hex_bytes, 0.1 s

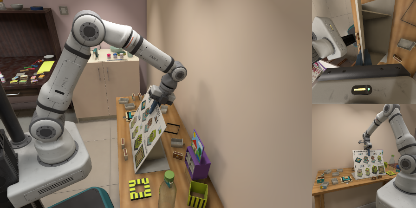R -3 523 733, -45 89 -7, 88 45 17, 2. Base. Camera 734, 2 55 84, 100 -3 0

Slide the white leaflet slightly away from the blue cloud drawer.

8037E97DA8298037FFF88800800800
